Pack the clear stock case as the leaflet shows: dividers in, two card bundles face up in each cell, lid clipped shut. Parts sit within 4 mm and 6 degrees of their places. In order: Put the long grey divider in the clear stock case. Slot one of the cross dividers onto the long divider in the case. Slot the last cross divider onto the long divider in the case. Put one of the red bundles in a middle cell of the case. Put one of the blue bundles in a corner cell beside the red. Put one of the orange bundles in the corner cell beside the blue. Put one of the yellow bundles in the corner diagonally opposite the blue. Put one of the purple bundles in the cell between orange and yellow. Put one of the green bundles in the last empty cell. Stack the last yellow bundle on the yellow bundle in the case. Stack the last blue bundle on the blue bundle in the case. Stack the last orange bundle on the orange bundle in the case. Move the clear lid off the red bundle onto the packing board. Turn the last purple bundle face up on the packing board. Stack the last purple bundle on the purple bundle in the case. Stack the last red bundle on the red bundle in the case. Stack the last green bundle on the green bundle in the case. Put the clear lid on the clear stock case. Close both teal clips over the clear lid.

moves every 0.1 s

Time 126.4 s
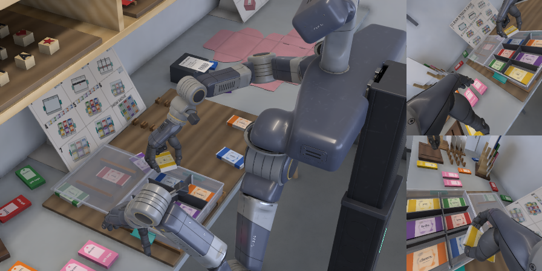C539 R474776555514598483406508467045t515515624i523575625m506576625r490541556l478541551e548735625 L458759472500600500564500423096t515512623i521394624m504394625r487393622l472396602e520767442

R511492456495482499500
R511492456495482499500
R511492456494482498500
R511492456494482498500
R510492456494482499500e480498476
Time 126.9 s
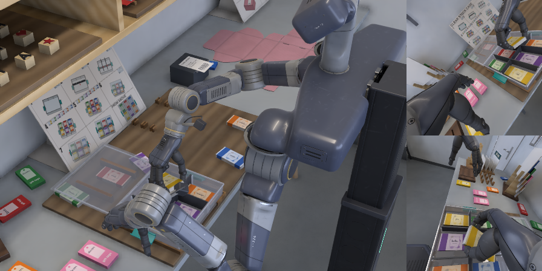C539 R480772530524595480423506436045t515515624i523575625m506576625r490543556l478542550e538735615 L458759472500600500564500423096t515512623i521394624m504394625r487393622l472396602e520767442

R510493456495482499500e480497473
R510495457495482498500e481500470
R511499459495483498500e484502469
R508504468496487499500e490504475
R506509480497492500500e495505483
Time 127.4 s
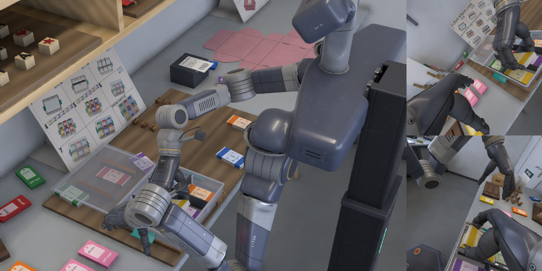C539 R485771507533592481447502415045t515515624i523575625m506576625r490543556l478542550e529735599 L458759472500600500564500423096t515512623i521394624m504394625r487393622l472396602e520767442

R504507491498496500500
hold
hold
hold
hold
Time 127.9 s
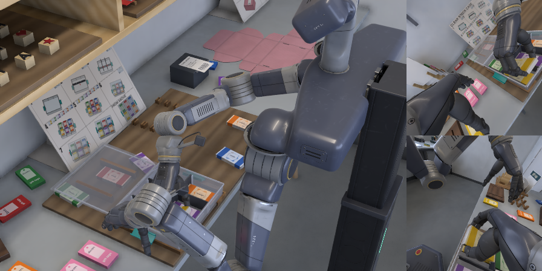C539 R485773505534592481450500413045t515515624i523575625m506576625r490543556l478542550e528736597 L458759472500600500564500423096t515512623i521394624m504394625r487393622l472396602e520767442

R499509500501501500500
R497519499502502499500
R497521500
R497518502
R499510502
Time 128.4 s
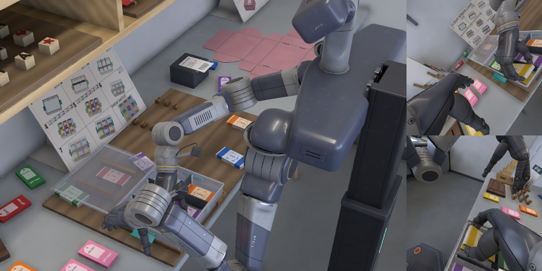C539 R483782505535592482449503414045t515515624i523575625m506576625r490543556l478542550e529739595 L458759472500600500564500423096t515512623i521394624m504394625r487393622l472396602e520767442

R500502501
R501499501
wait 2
R501500500t501509499i500495500m500495499
R501501500t500503500i500498500m500498500
Rt500499500i500501500m500501500
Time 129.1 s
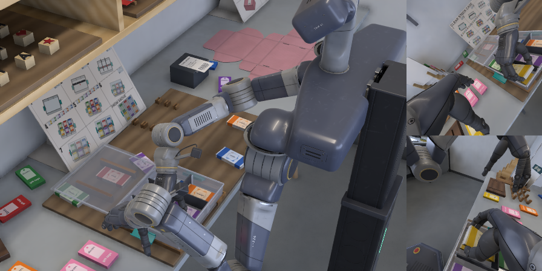C539 R483782505535592482449503414047t515514625i524576626m506576626r490543556l478542550e529740595 L458759472500600500564500423096t515512623i521394624m504394625r487393622l472396602e520767442

Rt500498500i500502500m500502500
Rt500497500i500504500m500504500
Rt500496500i500504500m500504500
Ri500505500m500506500r500498504l500498504
Rt500499500i500504500l500499503
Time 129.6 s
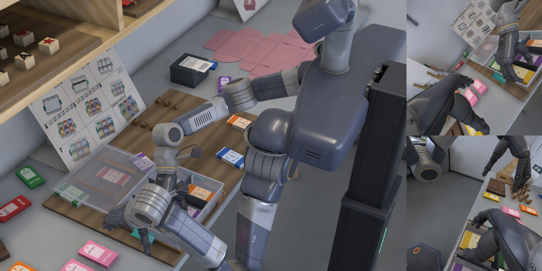C539 R483782505535592482449503414057t514510625i524581626m506581626r490542558l478541552e529740595 L458759472500600500564500423096t515512623i521394624m504394625r487393622l472396602e520767442

R502498502t500498500i500504500m500505500r500498507l501498506
R505493509500501501500t501498500i500504500m500506500l501499503
R508489518501501502500r500500504l500500502e506496520
R514490531502501504500m500502500r500500502l500500502e513497531
R518492542503502505500t500499500r500500502
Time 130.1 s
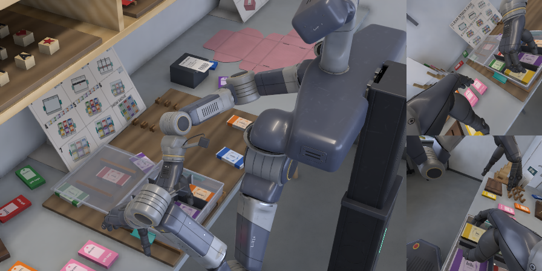C539 R487779515530594483447502415064t515508625i524586626m506587626r490541564l478540557e533739603 L458759472500600500564500423096t515512623i521394624m504394625r487393622l472396602e520767442

R521496548503502505500m500499500r500500502
R521499549504502505500l501500502
R521501549504502505500e535504534
R521502548504502504500e537502532
R521502548503502504500e540503528
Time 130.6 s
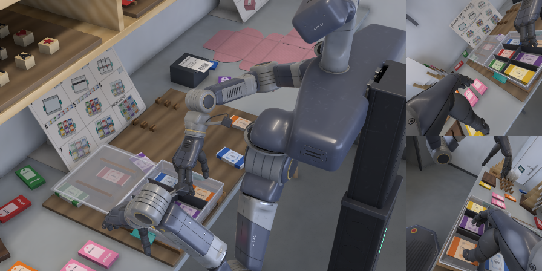C539 R498779542520597488443502418064t515507625i524586626m506586626r490541566l479539559e552742623 L458759472500600500564500423096t515512623i521394624m504394625r487393622l472396602e520767442

R520501549503502505500e543503525
R520501549504502505500
R521501548504502505500
R521502548504502505500
R520502548504502504500e548499511
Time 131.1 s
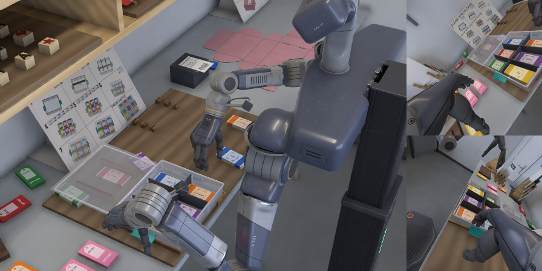C539 R508780569509599494439501421064t515507625i524586626m506586626r490541566l479539559e579745634 L458759472500600500564500423096t515512623i521394624m504394625r487393622l472396602e520767442

R520503548504501504500e547498507
R520506548503501505500e547499502
R519513545503502505500
R517519540503502504500
R511521526502501502500
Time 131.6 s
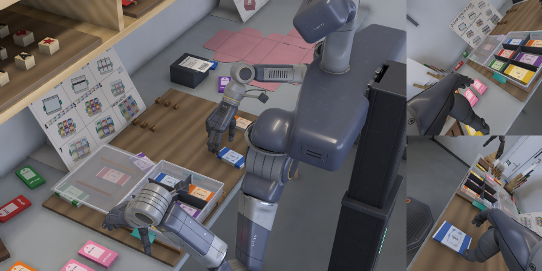C539 R518786593500600499436499423064t515507625i524586626m506586626r490541566l479539559e604746633 L458759472500600500564500423096t515512623i521394624m504394625r487393622l472396602e520767442

R506519512
R502511504501500500500
R501503501
hold
hold
hold
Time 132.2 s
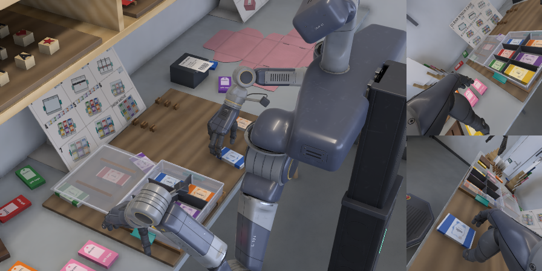C539 R518791595500600500436500423064t515507625i524586626m506586626r490541566l479539559e608748631 L458759472500600500564500423096t515512623i521394624m504394625r487393622l472396602e520767442

R500506499t500504500i500495500m500495500
R499513499
R499512499t500504500m500495500
R500507500t500504500i500495500m500495500
R501503500t500504500i500495500m500495500
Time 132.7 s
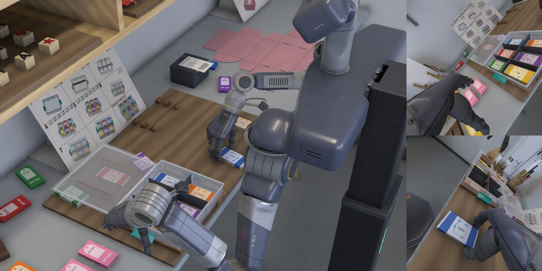C539 R518795595500600500436500423054t515512625i524580626m506580626r490541566l479539559e607750630 L458759472500600500564500423096t515512623i521394624m504394625r487393622l472396602e520767442

Rt500504500i500495500m500494500
Rt500504500i500495500m500494500
Rt500499500i500499500m500498500
Rt500504499i500498499m500499499
Rt500510499i500497500m500497499r500500498l500500498
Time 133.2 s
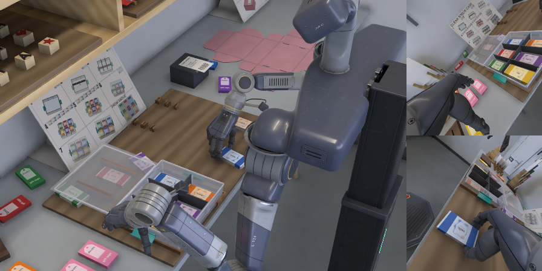C539 R518796595500600500436500423047t515513624i524576625m506576626r490541566l479539559e607750630 L458759472500600500564500423096t515512623i521394624m504394625r487393622l472396602e520767442

Rt500514498i499495499m500495498r500500497
Rt501512499l501500497
R500499499t501512499i499493499m500493499r500500497
R494493495501500501500m500493499r500500497l501501498
R486486489502499503500l500500498e483495507
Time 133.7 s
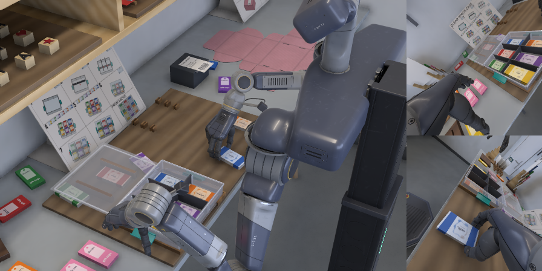C539 R516794594499600501437500423046t515515624i523575625m506575626r490541561l479540555e606750630 L458759472500600500564500423096t515512623i521394624m504394625r487393622l472396602e520767442

R475481482503497505500t501513498r500500497l500500498e471493510
R466477476504496506500e459493510
R463475473504496506500r500501497l500501498e453491508
R462474473504496507500
R463475474505497507500
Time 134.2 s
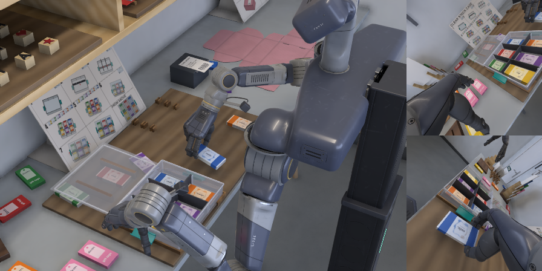C539 R496781581488599508443500418045t515515624i523575625m507575626r490541558l479541553e584745635 L458759472500600500564500423096t515512623i521394624m504394625r487393622l472396602e520767442

R463475474505497507500r499501498l500501498
R463476473504496508500
R462478473504496508500e454482492
R461483473505496507500
R464490474505496507500
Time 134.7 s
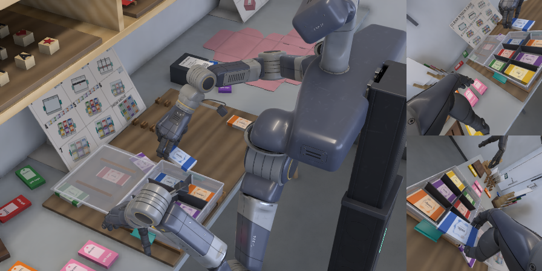C539 R473770566475595516449501414045t515515624i523575625m507575626r490542556l478542551e558736631 L458759472500600500564500423096t515512623i521394624m504394625r487393622l472396602e520767442

R475503482503497506500
R488513491
R497511498
R501503500500499501500
hold
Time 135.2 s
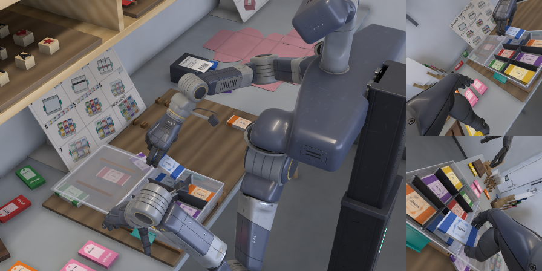C539 R468773562471594517451501413045t515515624i523575625m507575626r490542556l478542551e551737627 L458759472500600500564500423096t515512623i521394624m504394625r487393622l472396602e520767442

hold
hold
R502511500499501499500
R502522499498501498500
R504523499e504509497
R505519498
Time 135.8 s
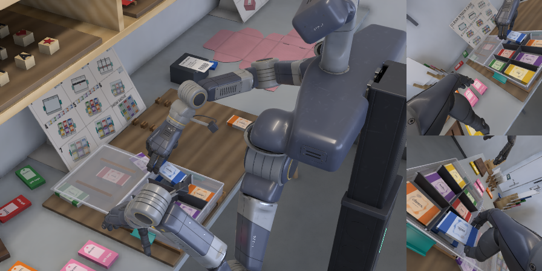C539 R468781562473595516450500413045t515515624i523575625m507575626r490542556l478542551e553740626 L458759472500600500564500423096t515512623i521394624m504394625r487393622l472396602e520767442

R504511499
hold
hold
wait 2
R502500500t500506499i500497499m500497499
Rt501500500i500499500m500499500
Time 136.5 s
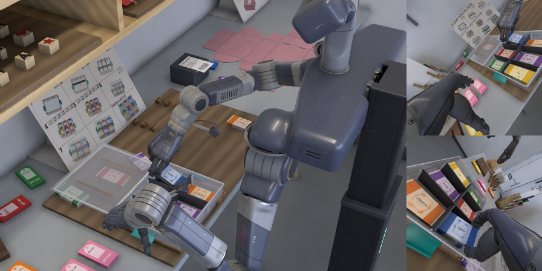C539 R469784561472595516450500413046t515514624i524575625m507575626r490542556l478542551e554742625 L458759472500600500564500423096t515512623i521394624m504394625r487393622l472396602e520767442

R501500500t500499500i500502500m500502500
Rt500498500i500503500m500503500
Rt500497500i500504500m500504500
Rt500495500i500506500m500507500r500499502l500499501
Rt500498500r501497503l501497503
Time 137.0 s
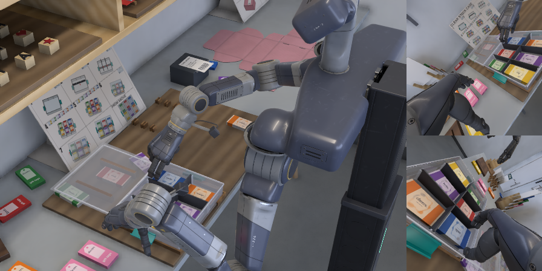C539 R469784561472595516450500413055t515511624i524581625m507581626r490541557l478541552e554742625 L458759472500600500564500423096t515512623i521394624m504394625r487393622l472396602e520767442

Rr500499506l501498505
R502500501t499499500m500501500l500499503
Rr500500503l500500502
R504496504500500499500t499495500i500504500m500503500r500500502l500500502
R507489509t500494500r500500502
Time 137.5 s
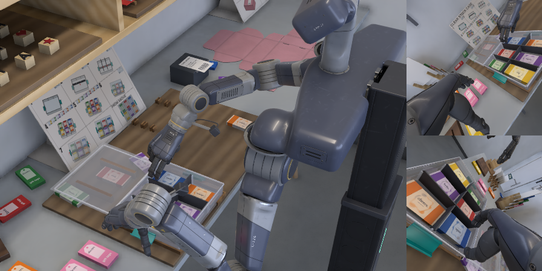C539 R470783562473595516450500413059t515511624i524585625m507585626r490540563l478539556e554741626 L458759472500600500564500423096t515512623i521394624m504394625r487393622l472396602e520767442

R514487520499500498500t500492500r500500502
R524490532498500497500t500497500r500500502l501500502
R530495540497501496500t500501500r500500502e537501518
R532500542497501496500e540501516
R533503541498501496500r500500501l500500501e541503512
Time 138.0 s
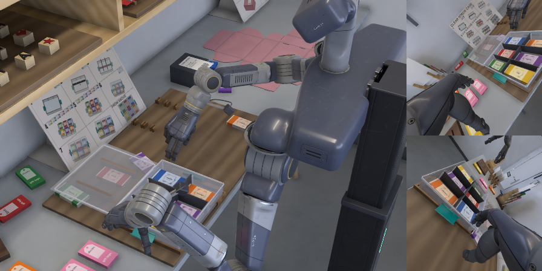C539 R484780581479597512449500414065t515507624i524586625m507586626r490540566l479539559e570741634 L458759472500600500564500423096t515512623i521394624m504394625r487393622l472396602e520767442

R532504541498501495500e540503509
R532504542497501495500e538502506
R532504542497501495500e536501504
R532504542498501495500e533500502
R531503542498501495500e530498501
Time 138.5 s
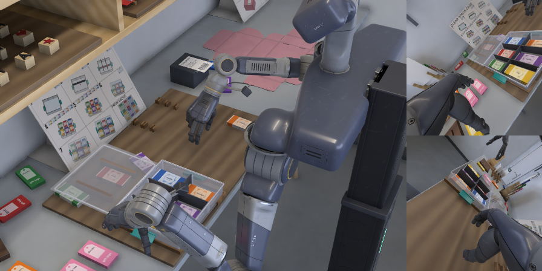C539 R501782604487599508447500415064t515507624i524586625m507586626r490540566l479539559e592743637 L458759472500600500564500423096t515512623i521394624m504394625r487393622l472396602e520767442

R531503542497501495500e528497500
R531504542497501495500e525496500
R531504542498501496500e522496499
R531504542498501496500e519495499
R531506541498501495500e515495500
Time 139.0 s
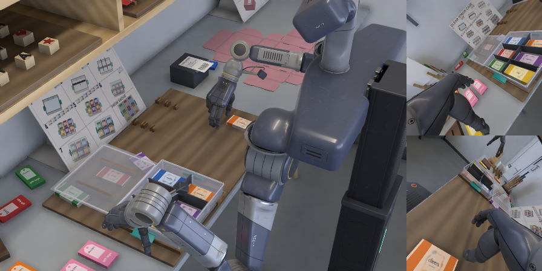C539 R519784627495600503446499416064t515507624i524586625m507586626r490540566l479539559e606741636 L458759472500600500564500423096t515512623i521394624m504394625r487393622l472396602e520767442

R530509540498501495500e511495500
R525512533498501496500e507497500
R517513521
R509511511500500498500
hold
